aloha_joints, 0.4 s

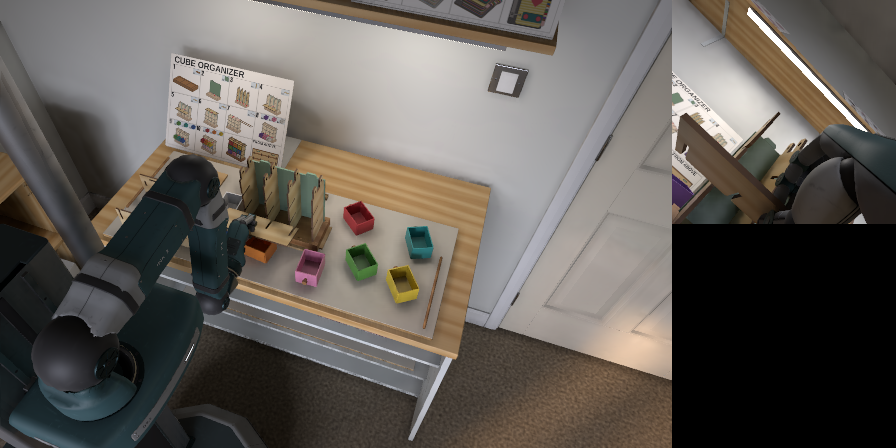R joints -89 76 116 -114 -1, 56 536 123, 2 90 -43, 0 43 90, 0, tips 14 24 125, 20 37 108, 5 37 103. Torso joints 758. Base. Camera 514 -184 1108, -19 62 -76, 94 33 3
[-1.550, 1.328, 2.025, -1.981, -0.010, 0.00, 0.014, 0.024, 0.125, 0.020, 0.037, 0.108, 0.005, 0.037, 0.103, 0.758, 0.000, 0.000, 0.000]

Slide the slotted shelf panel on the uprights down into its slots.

[-1.543, 1.328, 2.025, -1.979, -0.006, 0.00, 0.016, 0.039, 0.121, 0.020, 0.033, 0.105, 0.005, 0.035, 0.102, 0.758, 0.017, 0.000, -0.001]
